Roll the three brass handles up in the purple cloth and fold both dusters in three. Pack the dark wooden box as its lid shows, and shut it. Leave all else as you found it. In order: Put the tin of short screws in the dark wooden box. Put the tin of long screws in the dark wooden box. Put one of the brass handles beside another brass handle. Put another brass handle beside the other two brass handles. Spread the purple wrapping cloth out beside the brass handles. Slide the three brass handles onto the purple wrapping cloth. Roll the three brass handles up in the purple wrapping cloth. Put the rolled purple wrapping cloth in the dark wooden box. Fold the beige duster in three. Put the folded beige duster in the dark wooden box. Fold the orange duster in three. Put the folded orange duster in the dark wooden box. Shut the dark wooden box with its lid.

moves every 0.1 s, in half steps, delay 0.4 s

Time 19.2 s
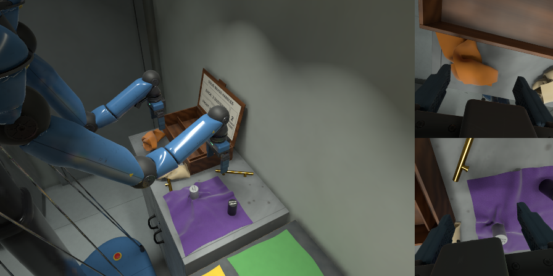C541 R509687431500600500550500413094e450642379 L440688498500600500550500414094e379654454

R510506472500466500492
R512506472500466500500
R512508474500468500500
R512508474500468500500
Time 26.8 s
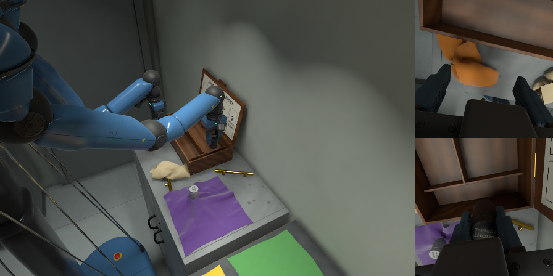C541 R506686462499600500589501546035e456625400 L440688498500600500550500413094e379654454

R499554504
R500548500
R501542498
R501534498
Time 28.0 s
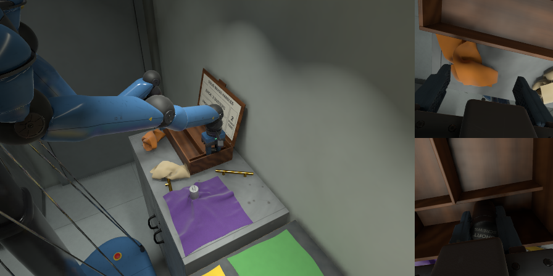C541 R506707464500600500589500546035e463609409 L440688498500600500550500413094e379654454

R496504499
R496504499
hold
R501500498
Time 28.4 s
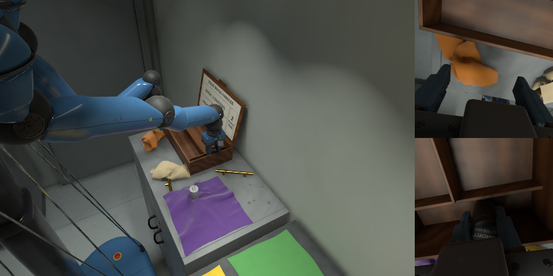C541 R506707463499600500589500546035e463609409 L440688498500600500550500413094e379654454

hold
hold
hold
hold
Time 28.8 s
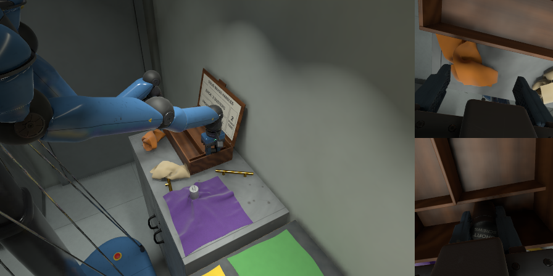C541 R505708463499600500589500546035e462610408 L440688498500600500550500413094e379654454

R500502500 L500502500
R500504500 L500504500
R498506499 L498504499
R500506500 L498504499
R500506500 L500506500
R500506500 L500508500
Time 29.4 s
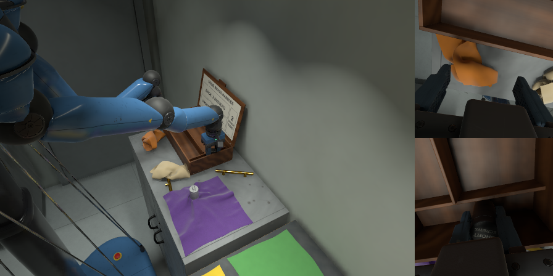C541 R506708463500600500589500546035e462611408 L440688498500600500550500414094e379655454

R500506500 L500508500
R498508499 L501508498
R500500500 L500496500
hold
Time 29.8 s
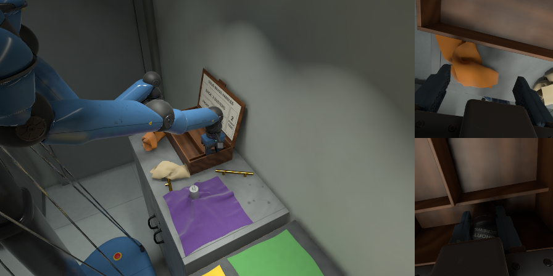C541 R506710463499600500589500546035e462613408 L440690498500600500550500414094e379656454

L501498502
hold
hold
R498500499500500500521
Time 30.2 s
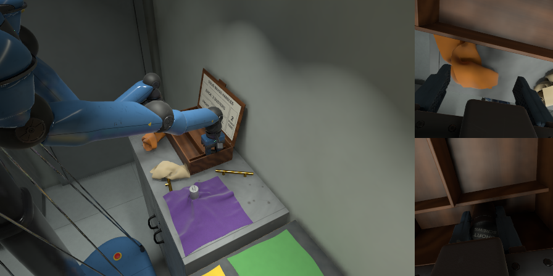C541 R506710463499600500589501546035e462613408 L440690498500600500550500414094e379657454

hold
hold
hold
hold
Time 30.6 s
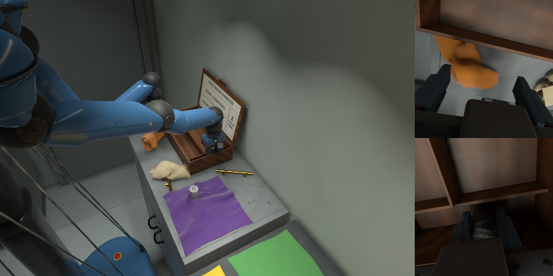C541 R506710463500600500589500546035e462613408 L440690498500600500550500414094e379657454

hold
R501498498
hold
hold
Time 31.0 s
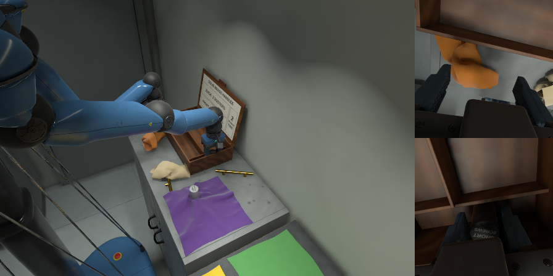C541 R506710463499600500589501546056e462613408 L440690498500600500550500414094e379657454

hold
R501488502e483538480
R500476500e474566467
R497470497e479552473
R497470497e486530483
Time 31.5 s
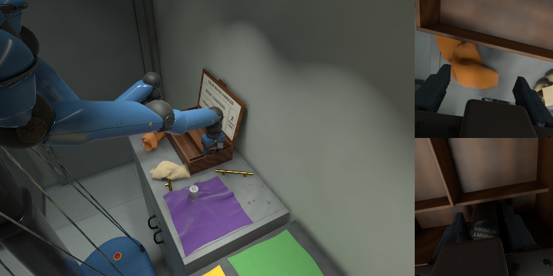C541 R506710463499600500589501546056e462613408 L440690498500600500550500414094e379657454

R499470498e491518489
R498470499
R497462497
R495454494500500500506
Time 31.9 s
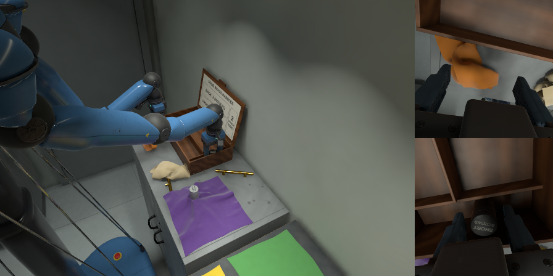C541 R506705463500600500589500546056e458624403 L440690498500600500550500414094e379657454

R491458481
R488468463500500500505
R484478441
R481484422500500500503
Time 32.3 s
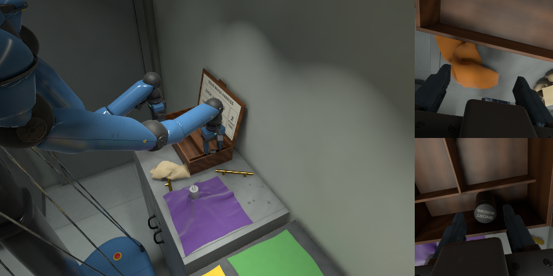C541 R505697463500600500589500546056e456628400 L440690498500600500550500413094e379657454

R478490410
R476494410
R475502414
R473510419498500501500
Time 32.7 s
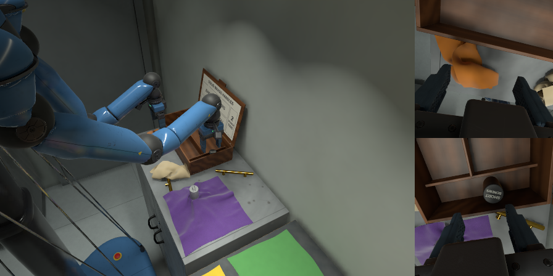C541 R502690453500600500589500546061e450640390 L440690498500600500550500413094e379657454

R473522421
R473532421
R469542420
R468546422
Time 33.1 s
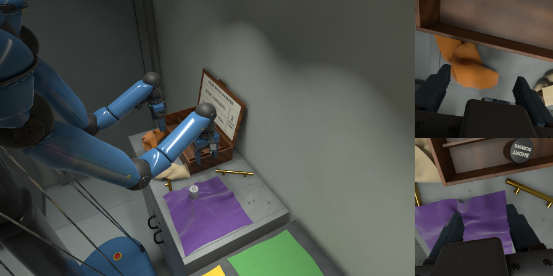C541 R497689434500600501589500546064e442650376 L440690498500600500550500413094e379657454

R480532448
R491512481
hold
hold
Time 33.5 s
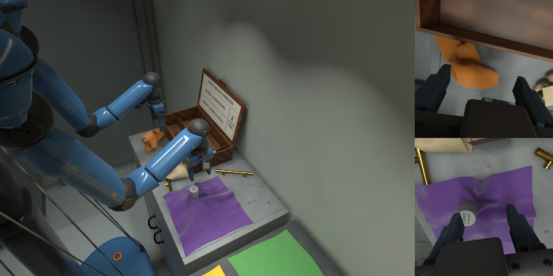C541 R490697416500600500589500546064e431657362 L440690498500600500550500414094e379657454

hold
hold
R494530498500500500496
R490558499500500500492
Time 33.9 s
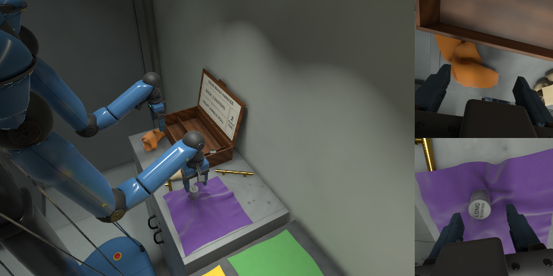C541 R488700412500600500589500546064e429657360 L440690498500600500550500414094e379657454

R492554500
R496534501
R496516499
R498504499
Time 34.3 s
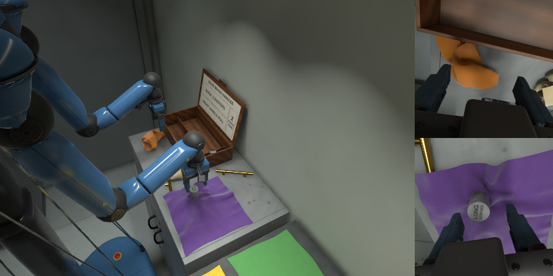C541 R487705412499600500589501546064e428658359 L440690498500600500550500413094e379657454

hold
R500498500500500500492
hold
R500500500500500500492
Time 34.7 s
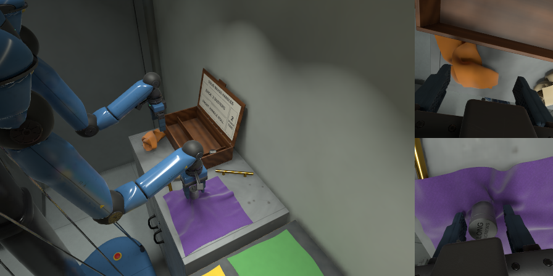C541 R486711412499600500589501546056e427658359 L440690498500600500550500413094e379657454

hold
R500500500500500500492
hold
R500498500500500500492
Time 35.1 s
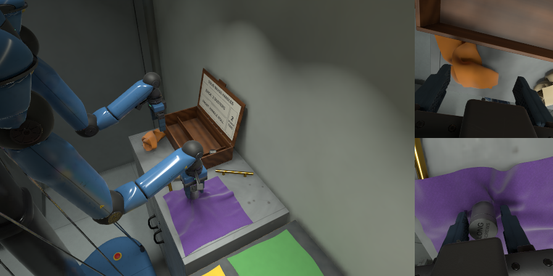C541 R486711412499600500589501546042e427658359 L440690498500600500550500414094e379657454

hold
hold
hold
R499466502
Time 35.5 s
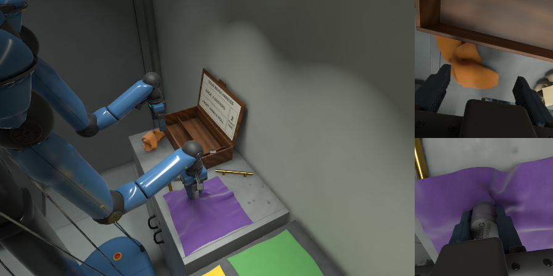C541 R486711412499600500589501546035e427658359 L440690498500600500550500414094e379657454

R501434504
R504430509
R504440516
R507448527
R507456540
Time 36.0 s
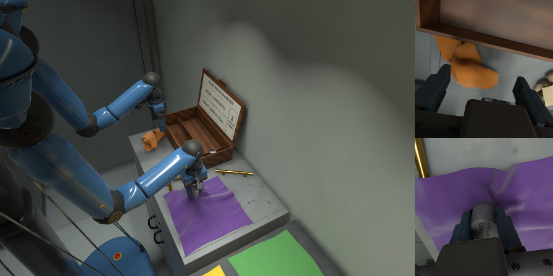C541 R487704412500600500589500546035e428658360 L440690498500600500550500413094e379657454

R509460557
R509466569
R509474578
R508482579
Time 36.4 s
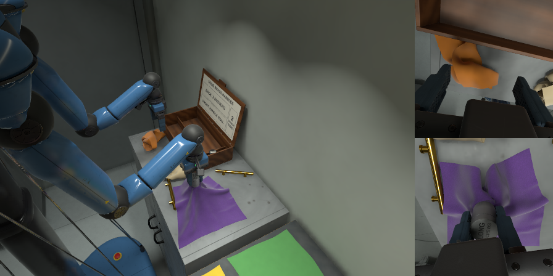C541 R488693417500600500589500546035e433656365 L440690498500600500550500413094e379657454

R508490581
R505498583
R502502586
R501502584
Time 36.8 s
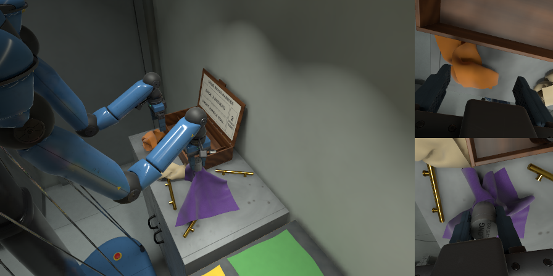C541 R490687432499600499589501546035e440650377 L440690498500600500550500414094e379657454

R501500552
R499498516
hold
hold
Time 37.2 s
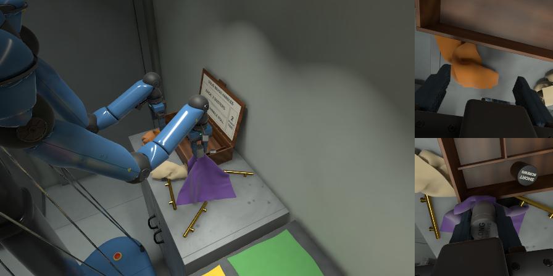C541 R491687451499600499589501546035e445641390 L440690498500600500550500414094e379657454

hold
R500500500
hold
hold
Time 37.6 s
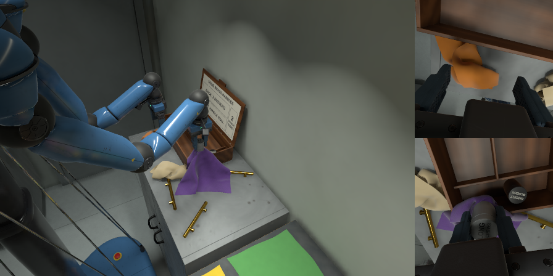C541 R491687456499600499589501546035e445640392 L440690498500600500550500413094e379657454

R504490485504500501500 L503500490502512494497
R511482468507500504500 L508498479505526491494
R514480460507500504500 L510498474505530489500
R512480460507500504500 L510498474503530488492
